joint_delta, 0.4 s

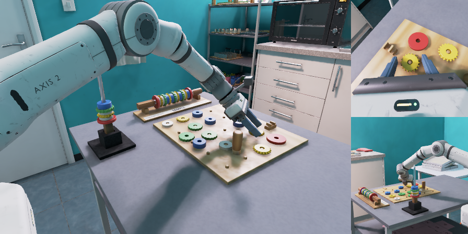R joints -16 66 58 -55 55 -75, 827 69 31, 39 -58 -71, -83 -56 0, 61. Torso joints 443. Base. Camera 227 -328 389, 51 75 -42, 81 -58 -4

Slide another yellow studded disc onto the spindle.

R501502502496497506480 B500500500
